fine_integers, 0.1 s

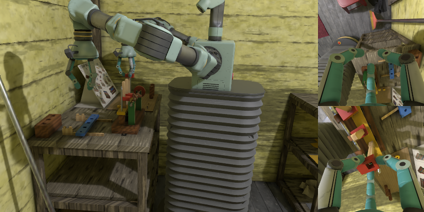R 463 -21 1016, -4 -1 -100, 68 -74 -2, 29, tips 0 -24 146, 17 10 145, -20 11 146. L 428 479 1059, 0 0 -100, 87 50 0, 34, tips 0 25 146, 22 -13 146, -22 -13 147. Base. Camera -33 1277 1253, 23 -93 -29, -97 -25 3
46296,-2074,101555,-29227,-11381,583,2868,0,-2435,14607,1745,973,14469,-2007,1060,14604,42830,47898,105915,15733,27173,-33,3409,0,2494,14628,2174,-1251,14639,-2165,-1273,14659,0,0,0

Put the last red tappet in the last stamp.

46330,-2071,99334,-29219,-11435,574,1393,-100,-1132,14010,1335,582,14267,-674,-402,13791,42820,47911,105914,15733,27173,-34,3395,0,2436,14623,2168,-1239,14644,-2139,-1295,14654,0,-2,5
